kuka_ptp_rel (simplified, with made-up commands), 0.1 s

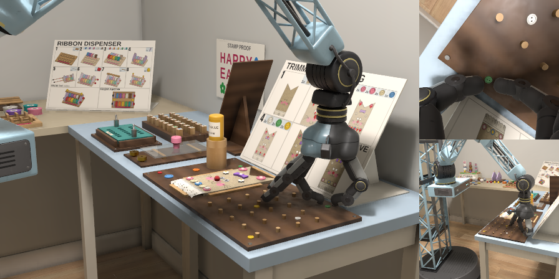R joints 46 50 22 93 -26 42 -129, 683 -370 10, 0 -1 -100, -47 88 -1, 12, tips 0 -19 158, 30 122 159, 0 17 160, -30 124 157. Torso joints 476. Base. Camera -202 -1001 426, 64 72 -26, 75 -66 0

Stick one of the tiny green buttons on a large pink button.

PTP_REL {A1 -0.02, A2 0.22, A3 -0.07, A4 -0.08, A5 -0.07, A6 -0.13, A7 0.01}
